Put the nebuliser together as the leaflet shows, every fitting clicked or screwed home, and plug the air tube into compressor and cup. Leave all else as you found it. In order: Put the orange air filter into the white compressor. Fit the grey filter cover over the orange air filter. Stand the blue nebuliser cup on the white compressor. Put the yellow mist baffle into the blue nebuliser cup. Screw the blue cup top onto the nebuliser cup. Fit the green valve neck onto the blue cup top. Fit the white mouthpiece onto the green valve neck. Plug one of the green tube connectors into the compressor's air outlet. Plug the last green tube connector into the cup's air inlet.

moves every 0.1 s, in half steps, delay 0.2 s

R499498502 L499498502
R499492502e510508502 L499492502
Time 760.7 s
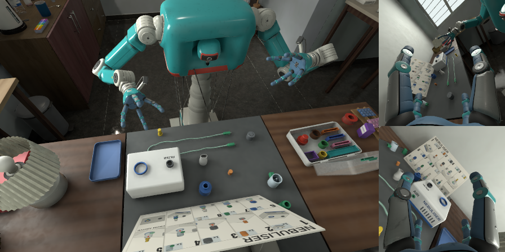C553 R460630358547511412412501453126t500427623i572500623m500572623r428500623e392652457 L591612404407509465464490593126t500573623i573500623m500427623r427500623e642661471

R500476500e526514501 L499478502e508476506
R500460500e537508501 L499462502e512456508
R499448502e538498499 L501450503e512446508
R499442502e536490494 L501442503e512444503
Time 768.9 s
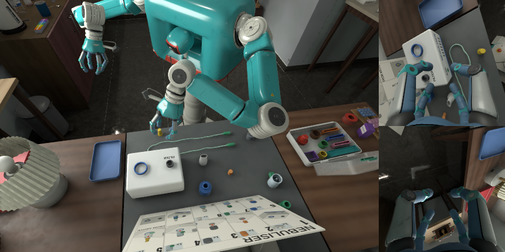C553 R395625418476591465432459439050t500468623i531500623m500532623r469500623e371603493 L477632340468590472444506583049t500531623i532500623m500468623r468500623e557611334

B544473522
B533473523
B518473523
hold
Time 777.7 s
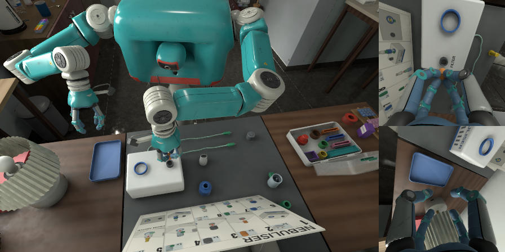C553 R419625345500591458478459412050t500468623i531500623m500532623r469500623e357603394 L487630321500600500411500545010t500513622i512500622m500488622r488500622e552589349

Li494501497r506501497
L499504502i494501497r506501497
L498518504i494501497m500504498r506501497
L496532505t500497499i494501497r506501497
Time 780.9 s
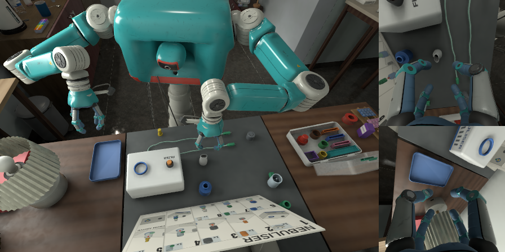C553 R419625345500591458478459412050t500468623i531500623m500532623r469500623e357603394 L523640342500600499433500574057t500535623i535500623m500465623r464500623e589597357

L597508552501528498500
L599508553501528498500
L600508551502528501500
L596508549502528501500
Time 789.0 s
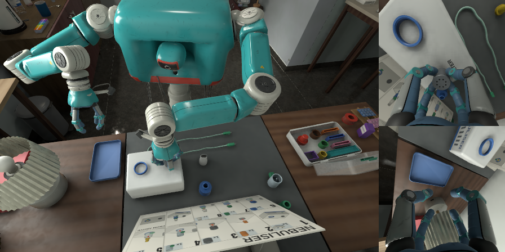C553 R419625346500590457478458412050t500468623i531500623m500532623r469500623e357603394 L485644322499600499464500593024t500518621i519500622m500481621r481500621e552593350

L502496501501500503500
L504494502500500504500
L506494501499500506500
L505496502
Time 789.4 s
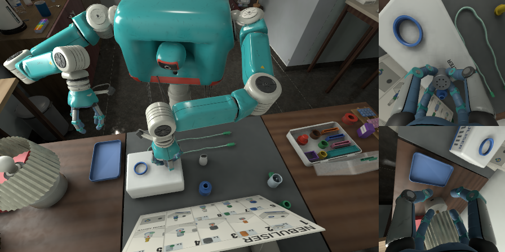C553 R419625346500591457478459412050t500468623i531500623m500532623r469500623e357603394 L485644322498600500464499593024t500518621i519500622m500481621r481500621e553593350

L503500503501500503500
L501504503
L500508500
L500512500
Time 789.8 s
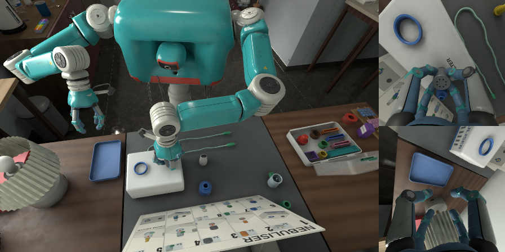C553 R419625346500591457478459412050t500468623i531500623m500532623r469500623e357603394 L486644322495600500464498593024t500518621i519500622m500481621r481500621e555594350

L499512502
L501510503
hold
hold
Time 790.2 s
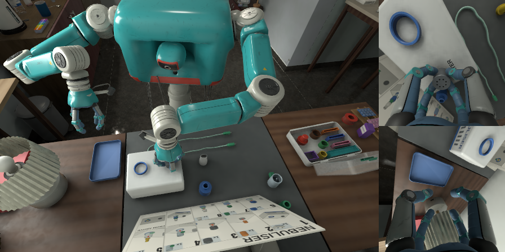C553 R419625345500591458478459412050t500468623i531500623m500532623r469500623e357603394 L486646322496600500464498593024t500518621i519500622m500481621r481500621e555595350

L499508502
L499514502
L501518503
L501524503
L501528503
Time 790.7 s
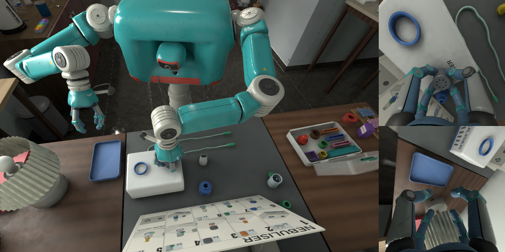C553 R419625346500590457478458412050t500468623i531500623m500532623r469500623e357603394 L486647322495600500464499593024t500518621i519500622m500480621r481500621e555595350

L501530503
L499530502
hold
hold
L499520502
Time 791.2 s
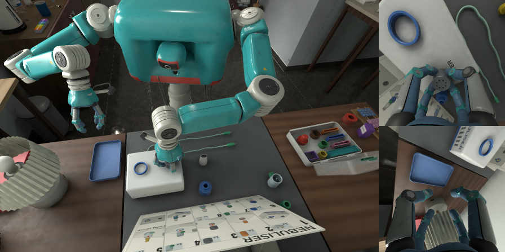C553 R419625346500590457478458412050t500468623i531500623m500532623r469500623e357603394 L486647322495600499464499593024t500518621i519500621m500480621r481500620e555595350

L499510502
L499502502
L499494502
L499494502
L499494502
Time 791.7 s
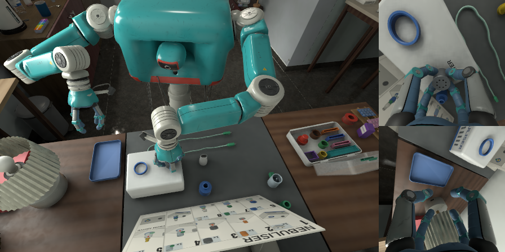C553 R419625346500591458478459412050t500468623i531500623m500532623r469500623e357603394 L486647322495600500464498593024t500518621i519500621m500480621r481500621e555595350

hold
hold
L499496502t500485492i477500487m500523488r523500488
L500498500t500499500i499500500m500501500r501500500
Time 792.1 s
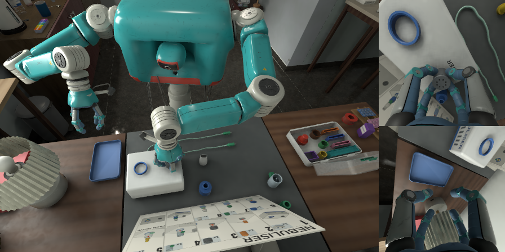C553 R419625345500591458478459412050t500468623i531500623m500532623r469500623e357603394 L486647322496600500464498593024t500518621i519500622m500480621r481500621e555595350

L500496500t500501500i501500500m500499500r499500500
L499490502t500502500i502500500m500498500r498500500
L500480500t500503499i503500499m500497499r498500499
L505466502t500508500i509500500m500492500r493500500
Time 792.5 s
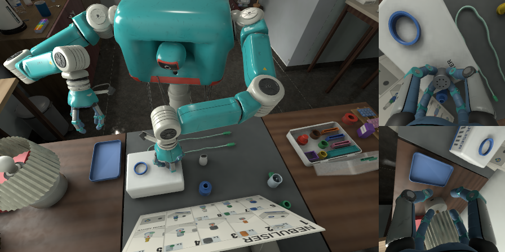C553 R419625346500590457478458412050t500468623i531500623m500532623r469500623e357603394 L486646322495600500464498593029t500520622i521500622m500478622r479500622e555594350

L528456506496498500500t500517501i515500501m500486501r484500501
L558456508492494499500t500514501r486500501
L586470508489492500500
L605486510487490499500e604504513
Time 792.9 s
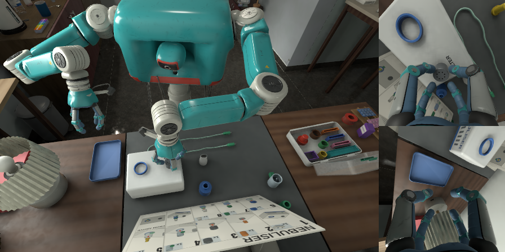C553 R419625346500591457478459412050t500468623i531500623m500532623r469500623e357603394 L488640322495600499464499593043t500529622i528500622m500472622r472500622e558592349

L613494511486490498500i502500500m500498500e608506522
L612494513486490498500
L612496513486490498500
L613494511486490498500
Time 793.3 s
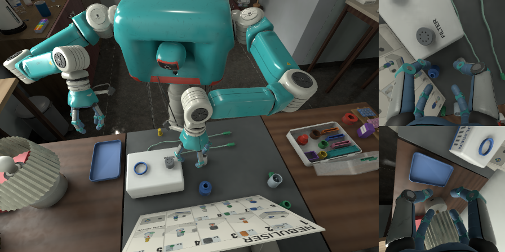C553 R419625345500591458478459412050t500468623i531500623m500532623r469500623e357603395 L512636325497599487457510589060t500537623i536500623m500464623r463500623e584590354

L613494511486490498500
L612496513488490497500
L612498513488490497500
L611500510486490498500
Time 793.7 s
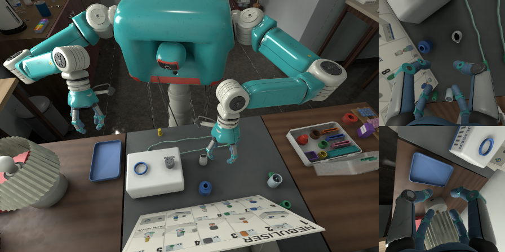C553 R419625345500591458478459412050t500468623i531500623m500532623r469500623e357603395 L537636327501597477450521584061t500537623i537500623m500463623r463500623e606587366

L611508512486488498500
L609516511486488498500
L603524511486490498500
L594526511487492499500
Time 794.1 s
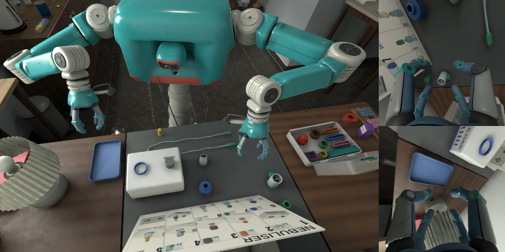C553 R419625346500591458478459412050t500468623i531500623m500532623r469500623e357603395 L561637330505594467444530577061t500537623i537500623m500463623r463500623e623583384

L573520508492494499500
L548512506495496498500
L523506503
hold
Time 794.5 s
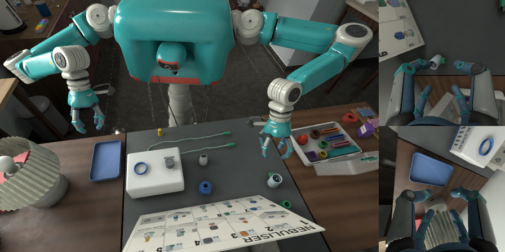C553 R419625346500591457478459412050t500468623i531500623m500532623r469500623e357603394 L579642332508591460441537571061t500537623i537500623m500463623r462500623e630578397

hold
hold
L500498500 B504500500
B514500500
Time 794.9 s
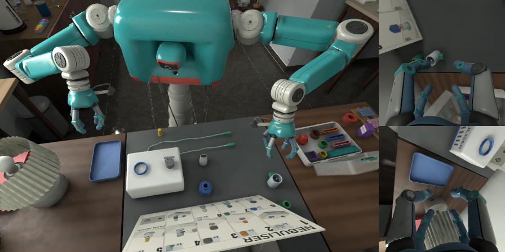C553 R419625346500591457478459412050t500468623i531500623m500532623r469500623e357603394 L580643332509591459440538571061t500537623i537500623m500463623r463500623e630578398

B522500500
B521500498
B512500497
hold
